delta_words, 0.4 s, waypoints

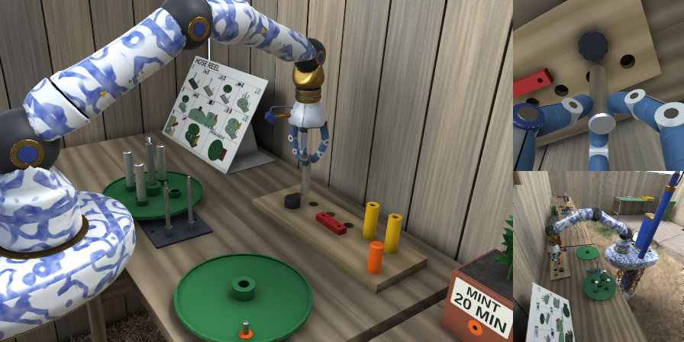R 133 462 1073, 5 100 3, 33 -4 94, 16, tips 0 -14 146, 16 9 146, -14 8 146. Base. Camera 613, 1 42 91, 100 -2 0

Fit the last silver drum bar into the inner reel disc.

R left 143 up 25 away 6 tipaway 0 close 15t500514493i482490490m518490489 B500500500
